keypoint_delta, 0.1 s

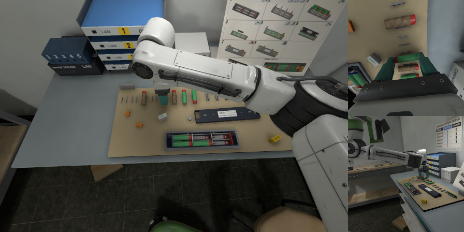R -40 428 294, 0 100 0, -6 0 100, 64. Base. Head 18 65. Camera 472, 0 91 42, 100 0 0

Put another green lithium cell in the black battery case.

R512477487513499502489501490 B500500500
